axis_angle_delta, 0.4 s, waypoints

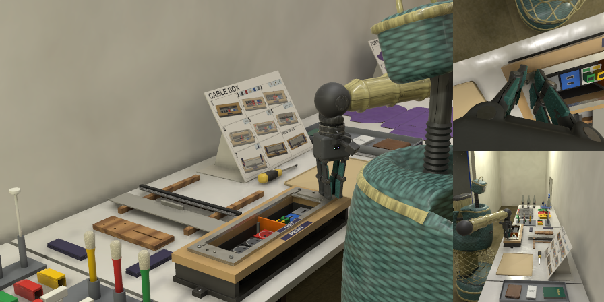R 468 -168 100, -1 0 -100, 31 95 -1, 17. Base. Camera -621 964 698, 77 -57 -30, -60 -80 -2

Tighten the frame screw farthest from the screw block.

position: 0.1 -0.7 0.0; rotation: 0.00 0.00 1.00 47.0
base: 0.0 0.0 0.0
